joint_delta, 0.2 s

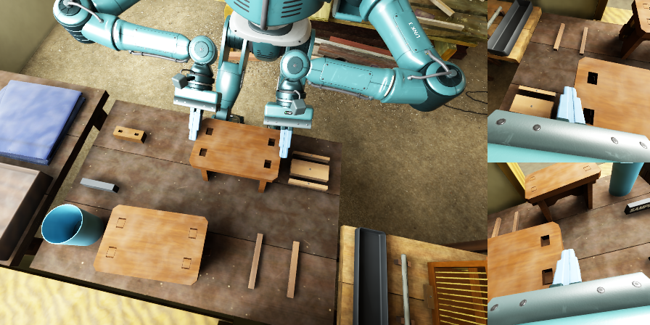R joints 79 42 -97 134 -155 90 98, 450 -123 826, 76 0 -65, -3 -100 -3, 0. L joints 80 36 -90 128 -142 99 88, 453 118 837, 66 11 -74, 3 -99 -13, 0. Torso joints 263. Base. Camera 745 57 1397, -40 -6 -92, -20 98 3

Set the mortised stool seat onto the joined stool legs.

R498486499497500495499500 L494502504503496476502500 B500500500
